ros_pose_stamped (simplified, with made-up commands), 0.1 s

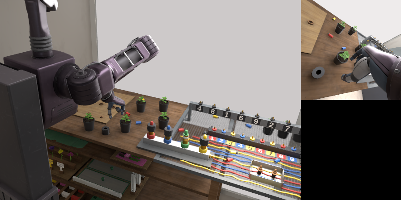R 388 -29 124, 0 -1 -100, 94 -33 0, 33, tips 13 8 104, 13 71 105, 5 37 62, -8 34 56, -18 33 50. Base. Camera -483 -734 773, 77 46 -45, 53 -84 5
pose: {position: {x: 0.3883, y: -0.0287, z: 0.1242}, orientation: {x: 0.817, y: 0.577, z: -0.004, w: 0.001}}
gripper: {position: 0.0333}
thumb: {thumb_x: 0.0127, thumb_y: 0.0080, thumb_z: 0.1044}
index: {index_x: 0.0127, index_y: 0.0709, index_z: 0.1049}
middle: {middle_x: 0.0054, middle_y: 0.0368, middle_z: 0.0623}
ring: {ring_x: -0.0082, ring_y: 0.0335, ring_z: 0.0556}
little: {little_x: -0.0177, little_y: 0.0327, little_z: 0.0504}
base: {forward: 0.0000, left: 0.0000, turn_left: 0.000}

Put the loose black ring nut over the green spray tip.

pose: {position: {x: 0.3794, y: 0.0124, z: 0.0928}, orientation: {x: 0.813, y: 0.582, z: -0.002, w: 0.002}}
gripper: {position: 0.0331}
thumb: {thumb_x: 0.0128, thumb_y: 0.0081, thumb_z: 0.1044}
index: {index_x: 0.0125, index_y: 0.0714, index_z: 0.1050}
middle: {middle_x: 0.0054, middle_y: 0.0363, middle_z: 0.0619}
ring: {ring_x: -0.0083, ring_y: 0.0336, ring_z: 0.0556}
little: {little_x: -0.0174, little_y: 0.0326, little_z: 0.0504}
